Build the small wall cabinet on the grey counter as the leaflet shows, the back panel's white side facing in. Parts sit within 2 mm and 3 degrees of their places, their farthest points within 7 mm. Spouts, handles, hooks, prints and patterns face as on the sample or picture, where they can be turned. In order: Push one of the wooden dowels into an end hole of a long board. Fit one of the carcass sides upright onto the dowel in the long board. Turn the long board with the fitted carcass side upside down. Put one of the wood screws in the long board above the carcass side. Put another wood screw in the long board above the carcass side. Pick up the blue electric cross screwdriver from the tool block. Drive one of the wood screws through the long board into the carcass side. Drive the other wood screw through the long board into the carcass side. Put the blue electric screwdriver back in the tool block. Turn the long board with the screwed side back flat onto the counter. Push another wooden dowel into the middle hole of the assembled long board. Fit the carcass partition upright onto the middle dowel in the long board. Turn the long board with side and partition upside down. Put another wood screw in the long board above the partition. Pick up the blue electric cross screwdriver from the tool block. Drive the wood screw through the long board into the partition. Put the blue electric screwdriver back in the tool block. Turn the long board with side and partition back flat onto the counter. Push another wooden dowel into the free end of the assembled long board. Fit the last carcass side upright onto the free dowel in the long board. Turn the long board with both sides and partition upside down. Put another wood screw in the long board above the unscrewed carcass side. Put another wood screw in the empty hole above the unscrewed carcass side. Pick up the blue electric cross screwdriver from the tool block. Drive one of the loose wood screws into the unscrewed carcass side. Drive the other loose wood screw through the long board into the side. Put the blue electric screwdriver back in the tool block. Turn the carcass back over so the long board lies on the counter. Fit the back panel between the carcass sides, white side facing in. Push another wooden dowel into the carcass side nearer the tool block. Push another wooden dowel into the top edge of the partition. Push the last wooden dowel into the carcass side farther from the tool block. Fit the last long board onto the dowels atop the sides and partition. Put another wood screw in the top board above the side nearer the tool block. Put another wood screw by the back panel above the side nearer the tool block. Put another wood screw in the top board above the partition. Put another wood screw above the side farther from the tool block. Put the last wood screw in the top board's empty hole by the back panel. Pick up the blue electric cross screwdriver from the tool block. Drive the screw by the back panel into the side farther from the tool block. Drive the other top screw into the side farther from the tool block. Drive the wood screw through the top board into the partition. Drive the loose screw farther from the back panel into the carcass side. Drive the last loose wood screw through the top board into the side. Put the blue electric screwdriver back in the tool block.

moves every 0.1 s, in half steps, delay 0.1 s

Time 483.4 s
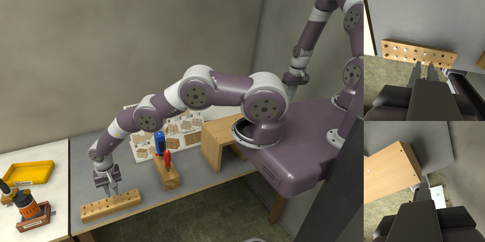C535 R626635489500600500599500517000e630514462 L427691396500600500592500538020e478587385

hold
hold
hold
L503508497
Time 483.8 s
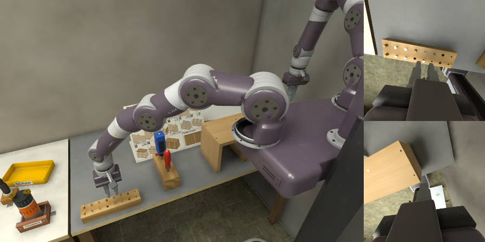C535 R627635489500600500599500517000e630514462 L427691396500600500592500538020e478587385

L505520495
L504532493
L504540493
L503538495500498502500
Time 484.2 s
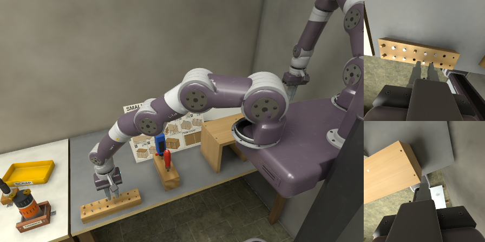C535 R626635489500600500599500517000e630514462 L428695395501600500592500538020e478591384

L502530500
L502522500
L502514500
L502506500
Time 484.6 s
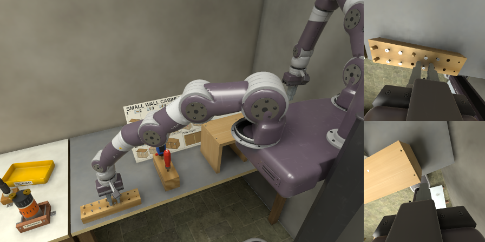C535 R626635489500600500599500517000e630514462 L428703395500600500592500539020e480601384

L502500500
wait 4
L502496500
hold
hold
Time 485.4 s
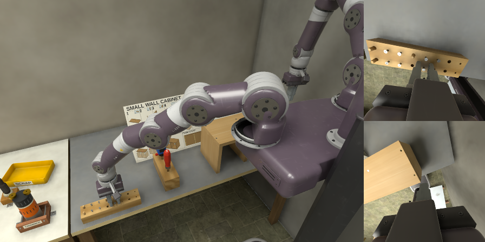C535 R626635489500600500599500517000e630514462 L427704395500600500592500539020e480602384

hold
L504496499500500500480
hold
hold
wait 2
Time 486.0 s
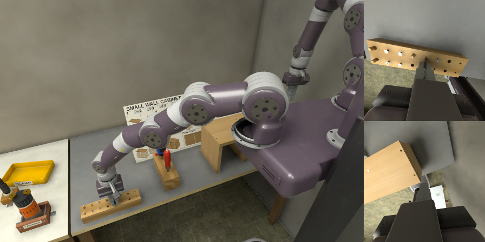C535 R626635489500600500599500517000e630514462 L428703395500600500592500539006e480602384

hold
hold
hold
hold
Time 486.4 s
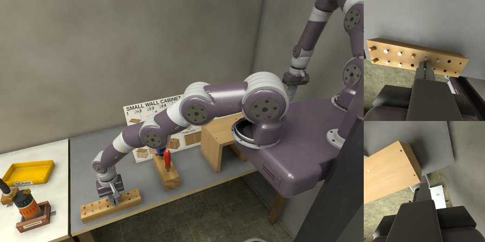C535 R626635489500600500599500517000e630514462 L428704395500600500592500539006e480602384

L502494500
L502488500
L502478500
L504470499
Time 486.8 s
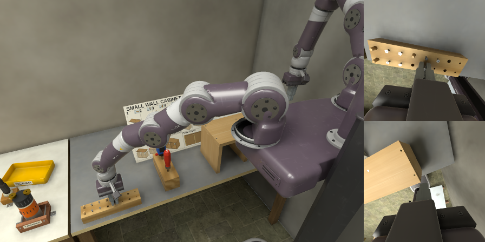C535 R626635489500600500599500517000e630514462 L427703395500600500592500539006e480600384

L504464499
L504458499
L506450500
L512442505
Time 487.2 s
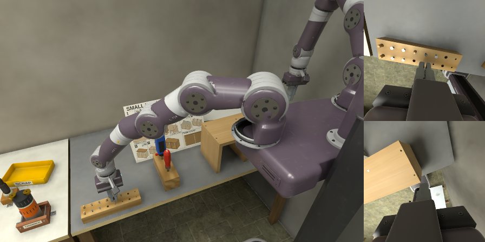C535 R626635489500600500599500517000e630514462 L428696395499600500592500539006e478591384

L527432516
L544422528
L562416540500502498500
L574410549
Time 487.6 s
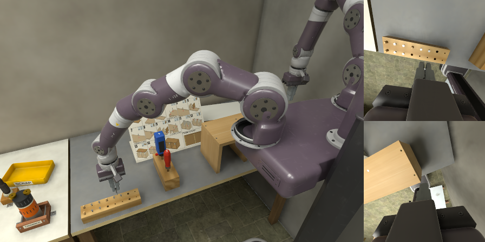C535 R626635489500600500599500517000e630514462 L433682398499600500592501539006e479573387

L582410554
L585410557
L585414557
L585416557
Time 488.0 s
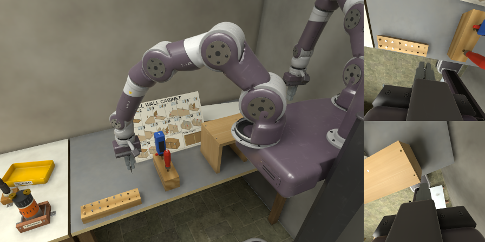C535 R627635489500600500599500517000e630514462 L449663410499600500592501539006e489549394

L589428558
L594444563
L600466570501502498500
L603482573
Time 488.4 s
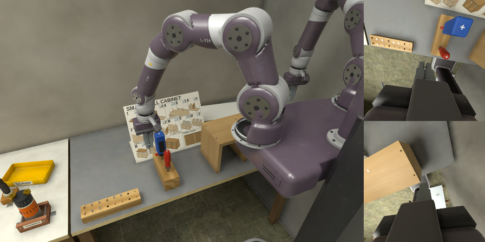C535 R627635489500600500599500517000e630514462 L468648422499600499592501539006e502533400

L607492574
L610496575
L610500577
L608500576
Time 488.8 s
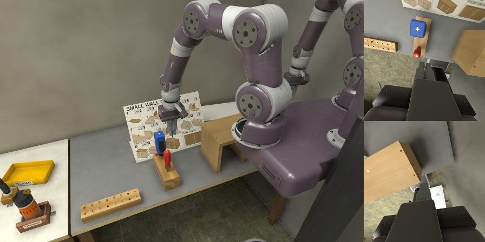C535 R627635489500600500599500517000e630514462 L491645438499600499592501538006e516529409

L610500575
R500498498 L610500575
L607500574
L608498578
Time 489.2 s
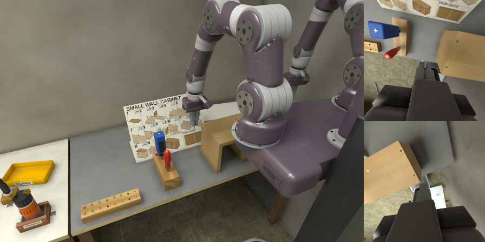C535 R627635489500600500599500517000e630514462 L514646454499600499592502538006e529530419

L610498577
L610498575
L600500568
L590500562
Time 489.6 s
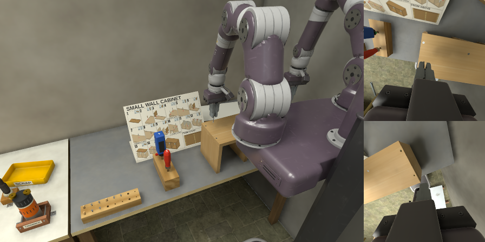C535 R627635490500600500599500517000e630514462 L537646470499600499592502538006e542533428

L565500545
L542498529502502500500
L520498514
hold
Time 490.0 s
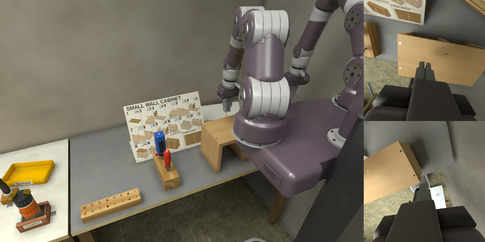C535 R627635490500600500599500517000e630514462 L552646480499600499593501537006e551537433

hold
hold
hold
hold
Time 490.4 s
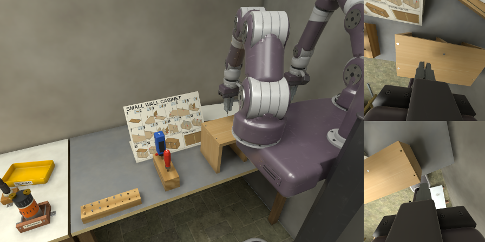C535 R627635490500600500599500517000e630514462 L553646481499600500593501537006e551537433

hold
L497500497
hold
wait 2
B500497500
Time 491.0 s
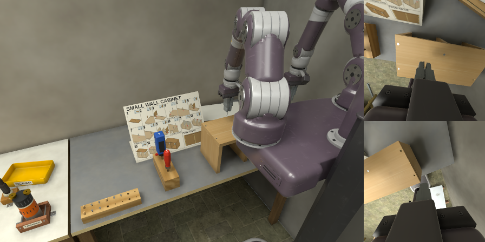C535 R627635490500600500599500517000e630514462 L553646481499600500593501537006e551538433

B500486500
B501471500
L509498502500500500500 B501458500
B501450500
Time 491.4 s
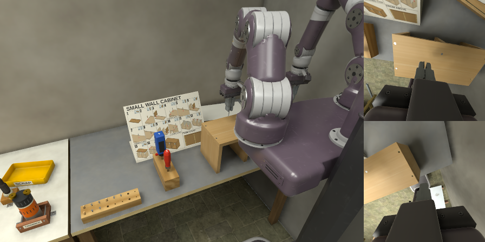C535 R630634491501600500599499517000e636514464 L556646482500600500593500537006e557538435

B501449500
B501453500
B501463500
B501476500
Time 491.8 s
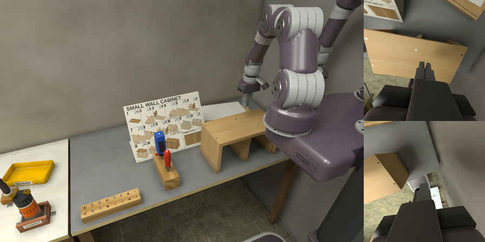C535 R654635501499600500599501517000e655514472 L580646492499600500593501537006e576538444

hold
hold
hold
hold
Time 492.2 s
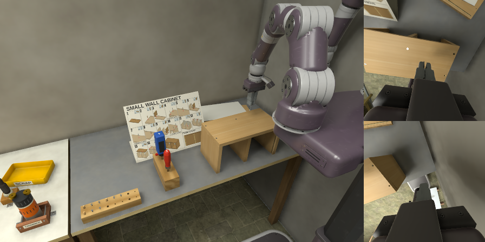C535 R657635503500600500599500517000e660514474 L584646494500600500593500537006e581537446

hold
hold
hold
hold
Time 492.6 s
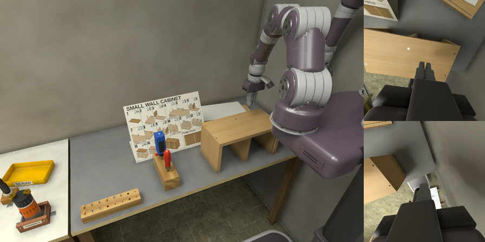C535 R658635503500600500599500517000e661514475 L584646494500600500593500537006e582538446

hold
L508500506
L528504520
L549508539
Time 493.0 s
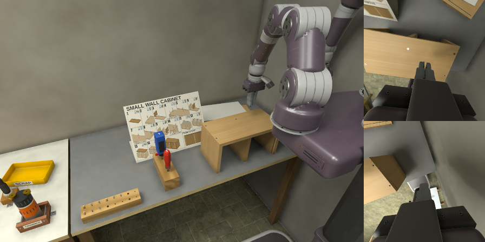C535 R657635502500600500599500517000e661514475 L584646495500600500593500537006e582538447

L565510554502498500500
L570512559
L568512555
L550508541501500498500
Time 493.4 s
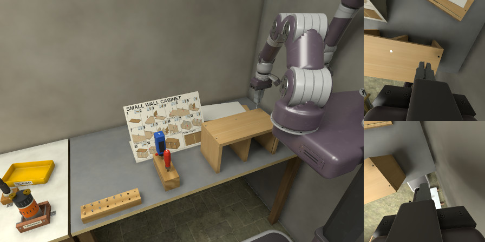C535 R658635503500600500599500517000e661514475 L597649505499600499593501538006e589547452

L529504524
L513500509
hold
hold
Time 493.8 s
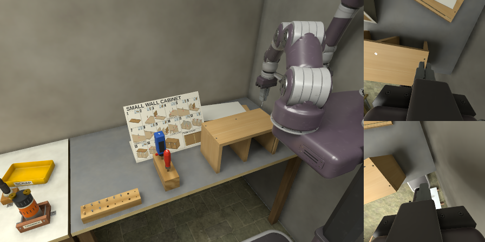C535 R658635503500600500599500517000e661514475 L605650512500600500593500538006e593553455

L500498498
hold
hold
hold
